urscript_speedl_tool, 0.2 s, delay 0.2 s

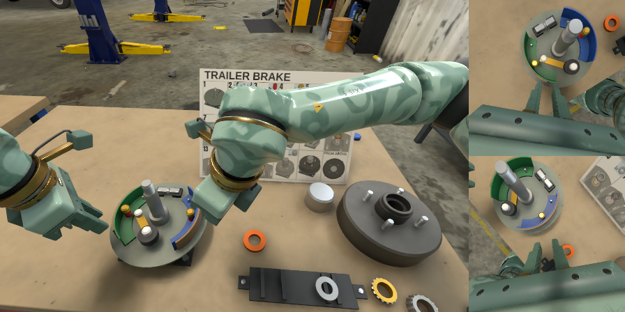R -32 333 225, -25 96 16, 53 0 85, 22. L -244 344 210, 19 96 19, 66 2 -75, 22. Base. Head -12 42. Camera 1297, 0 67 74, 100 0 0

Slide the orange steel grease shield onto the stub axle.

speedl(in_tool([-0.197, 0.118, -0.064, 0.20, 0.18, -0.49]), a=5) # right
rq_move(100) # right
speedl(in_tool([0.127, 0.189, 0.042, -0.13, 0.18, 0.34]), a=5) # left
rq_move(95) # left
set_base([0.000, 0.000, 0.00])
set_head([0.00, 0.00])
